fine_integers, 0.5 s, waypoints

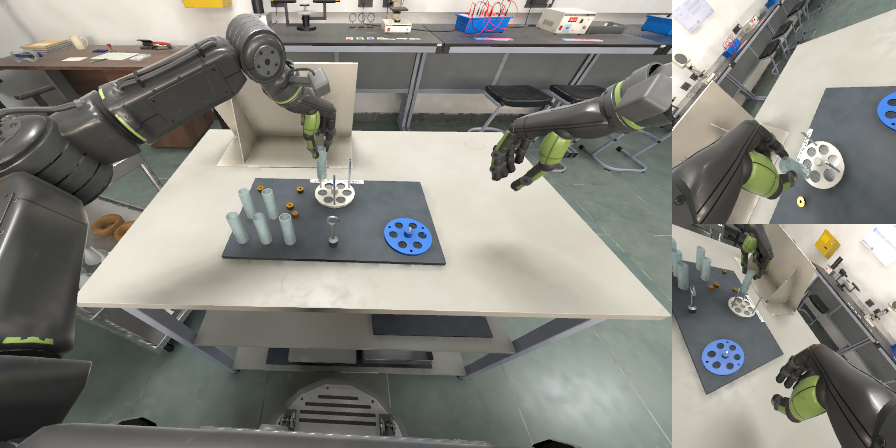R 437 -278 1029, 1 0 -100, 86 51 0, 16, tips 15 31 124, 22 62 125, 4 62 125, -13 62 121, -28 65 109. L 571 56 995, -1 0 -100, -80 60 1, 9, tips 15 -30 124, 15 -64 125, 7 -45 63, -10 -42 56, -22 -42 51. Base. Head 2 48. Camera 101 2 1273, 67 3 -74, 4 -100 0
43729,-27752,102933,15576,27225,44,1621,1470,3097,12449,2154,6199,12534,368,6237,12530,-1259,6243,12107,-2801,6501,10927,57102,5582,99533,14006,-28062,-52,912,1544,-3023,12435,1514,-6369,12502,656,-4502,6267,-972,-4235,5582,-2191,-4160,5092,0,0,0,410,8383

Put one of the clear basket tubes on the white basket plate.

43767,-27793,102893,15580,27231,48,1612,1469,3019,12448,2156,6194,12535,370,6284,12532,-1257,6246,12104,-2795,6506,10925,57011,5469,95094,14003,-28061,-51,0,1627,-4112,12149,1736,-5351,12221,653,-4505,6260,-980,-4245,5570,-2158,-4162,5084,-2,13,-3,404,8381
